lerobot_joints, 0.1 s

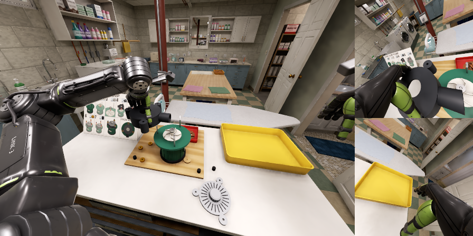R joints 119 43 -93 83 -96 81 -138, 578 -238 1209, -1 0 -100, 100 -4 -1, 96, tips 15 -12 123, 21 106 124, 4 106 125, -13 107 122, -28 104 102. L joints 121 67 -93 119 71 -113 96, 424 368 1163, 6 4 -100, -58 -81 -7, 96, tips 15 25 117, 22 -114 119, 5 -114 121, -12 -110 120, -28 -105 102. Torso joints 434. Base. Camera 102 43 1423, 74 39 -55, 47 -88 0
{"right_j1.pos": 118.7, "right_j2.pos": 43.4, "right_j3.pos": -93.5, "right_j4.pos": 83.5, "right_j5.pos": -95.9, "right_j6.pos": 81.3, "right_j7.pos": -137.6, "right_grip.pos": 100, "right_thumb_x.pos": 15.0, "right_thumb_y.pos": -12.0, "right_thumb_z.pos": 123.1, "right_index_x.pos": 21.1, "right_index_y.pos": 105.6, "right_index_z.pos": 124.2, "right_middle_x.pos": 4.0, "right_middle_y.pos": 106.3, "right_middle_z.pos": 125.3, "right_ring_x.pos": -12.5, "right_ring_y.pos": 106.7, "right_ring_z.pos": 121.6, "right_little_x.pos": -28.1, "right_little_y.pos": 104.4, "right_little_z.pos": 102.2, "left_j1.pos": 121.1, "left_j2.pos": 67.0, "left_j3.pos": -93.2, "left_j4.pos": 119.5, "left_j5.pos": 70.7, "left_j6.pos": -113.5, "left_j7.pos": 95.7, "left_grip.pos": 100, "left_thumb_x.pos": 15.0, "left_thumb_y.pos": 24.8, "left_thumb_z.pos": 116.9, "left_index_x.pos": 21.9, "left_index_y.pos": -114.4, "left_index_z.pos": 119.1, "left_middle_x.pos": 5.0, "left_middle_y.pos": -114.1, "left_middle_z.pos": 121.4, "left_ring_x.pos": -11.8, "left_ring_y.pos": -109.6, "left_ring_z.pos": 120.3, "left_little_x.pos": -27.5, "left_little_y.pos": -105.2, "left_little_z.pos": 101.6, "t1.pos": 433.6, "forward.pos": 0.0, "left.pos": 0.0, "turn_left.pos": 0.0}

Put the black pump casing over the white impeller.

{"right_j1.pos": 118.6, "right_j2.pos": 43.5, "right_j3.pos": -93.5, "right_j4.pos": 83.7, "right_j5.pos": -95.9, "right_j6.pos": 81.2, "right_j7.pos": -137.5, "right_grip.pos": 100, "right_thumb_x.pos": 14.9, "right_thumb_y.pos": -12.0, "right_thumb_z.pos": 123.1, "right_index_x.pos": 21.1, "right_index_y.pos": 105.6, "right_index_z.pos": 124.3, "right_middle_x.pos": 3.9, "right_middle_y.pos": 106.3, "right_middle_z.pos": 125.3, "right_ring_x.pos": -12.6, "right_ring_y.pos": 106.7, "right_ring_z.pos": 121.6, "right_little_x.pos": -28.2, "right_little_y.pos": 104.3, "right_little_z.pos": 102.2, "left_j1.pos": 124.3, "left_j2.pos": 60.6, "left_j3.pos": -99.4, "left_j4.pos": 116.2, "left_j5.pos": 72.5, "left_j6.pos": -110.8, "left_j7.pos": 100.3, "left_grip.pos": 100, "left_thumb_x.pos": 12.0, "left_thumb_y.pos": -27.1, "left_thumb_z.pos": 124.9, "left_index_x.pos": 19.5, "left_index_y.pos": -75.8, "left_index_z.pos": 125.4, "left_middle_x.pos": 6.7, "left_middle_y.pos": -90.3, "left_middle_z.pos": 123.9, "left_ring_x.pos": -11.4, "left_ring_y.pos": -99.7, "left_ring_z.pos": 122.7, "left_little_x.pos": -27.9, "left_little_y.pos": -106.3, "left_little_z.pos": 100.5, "t1.pos": 434.4, "forward.pos": 0.2, "left.pos": 0.0, "turn_left.pos": 0.0}
